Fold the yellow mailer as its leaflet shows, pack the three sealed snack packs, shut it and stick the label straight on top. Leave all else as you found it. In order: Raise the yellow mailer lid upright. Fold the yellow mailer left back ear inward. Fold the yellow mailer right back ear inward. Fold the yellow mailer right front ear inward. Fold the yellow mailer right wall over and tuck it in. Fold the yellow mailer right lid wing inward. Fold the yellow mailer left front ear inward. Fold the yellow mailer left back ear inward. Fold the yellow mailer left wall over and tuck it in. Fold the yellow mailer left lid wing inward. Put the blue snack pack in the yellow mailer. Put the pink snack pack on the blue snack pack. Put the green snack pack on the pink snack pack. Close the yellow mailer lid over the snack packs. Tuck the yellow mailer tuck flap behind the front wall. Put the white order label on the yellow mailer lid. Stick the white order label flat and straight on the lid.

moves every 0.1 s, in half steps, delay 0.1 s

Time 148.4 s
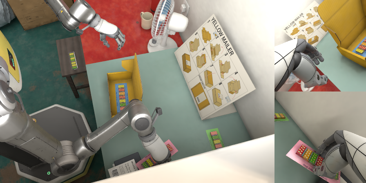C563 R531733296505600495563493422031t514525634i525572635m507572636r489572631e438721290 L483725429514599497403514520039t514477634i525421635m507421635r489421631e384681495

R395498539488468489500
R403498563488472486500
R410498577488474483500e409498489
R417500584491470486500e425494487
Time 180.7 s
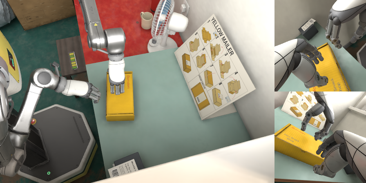C563 R460731362527596502596473489030t515528634i525574636m506574635r489574631e389722290 L485728376493599510483489598045t514480634i525418635m506418636r489418631e443652468

R520498472502514489500
R539494446503526479500e480492484
R555488414503536465500e464486477
R561484387500540450500e453478465
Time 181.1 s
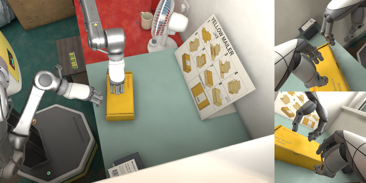C563 R466730356535594500592466479030t515528634i525574636m506574635r489574631e387721288 L485728376493599510483489598045t514480634i525418635m506418636r489418631e443652468

R559476369496538439500e447470457
R548472359489530435500e442462451
R533474359481516436500e437454447
R516482368472500442500e433448446
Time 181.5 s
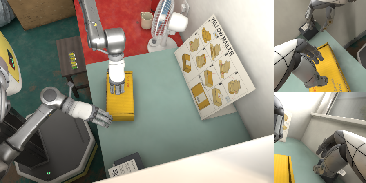C563 R480724329568572485562433459030t515528634i525574636m506574635r489574631e376715279 L485728376493599510483489598045t514480634i525418635m506418636r489418631e443652468

R503500380466484455500e433442446
R490522387462476473500e436436449
R479544390461474492500e442436454
R470556391466476507500e449438461
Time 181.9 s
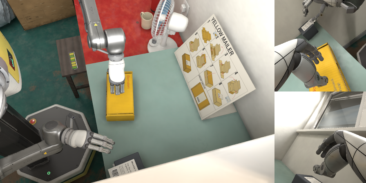C563 R483723303588542479538410482030t515528634i525574636m506574635r489574631e362702267 L485728376493599510483489598045t514480634i525418635m506418636r489418631e443652468

R468556396472480515500e456444468
R467548409478486518500e467452477
R472536430485492516500e475466485
R481520458493498510500e484480494
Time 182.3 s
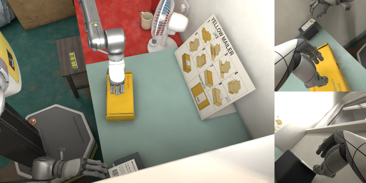C563 R477735281588545484546412508030t515528634i525574636m506574635r489574631e353690259 L485728376493599510483489598045t514480634i525418635m506418636r489418631e443652468

R491506483e493494499
R496500499499500501500e497500503
Re500502503
hold
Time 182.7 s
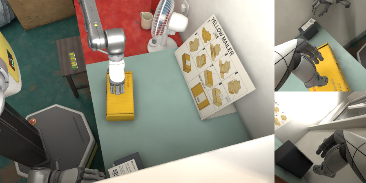C563 R475738275586548483550414512030t515528634i525574636m506574635r489574631e351687258 L485728376493599510483489598045t514480634i525418635m506418636r489418631e443652468

hold
hold
R516504501513502501500e519508488 L512492546497492497500t501496500i500504500m500504500r500503500
R531510502523502502500e537516477 L528486591494486495500t501495500i500507500m500508500r500507500
R538512506524502503500e544518473 L534484611493482493500t501495500i500510500m500506500r500510500
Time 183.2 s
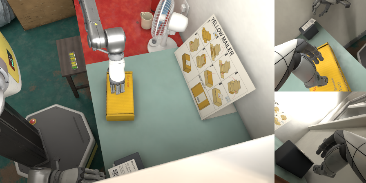C563 R476738275586549484551414509030t515528634i525574636m506574635r489574631e352688257 L486727379494599509481490598044t514479634i525419635m506418636r489418631e441651470

R538510506521502503500e542518479 L532484609493482493500t501496500i500505500m500506500r500504500
R533506506514500502500 L531484608493482493500t501496500i500504500m500505500r500504500
R527504509 L531484602494484495500t501496500
R522500509 L523488578496488496500i499502499m500501499
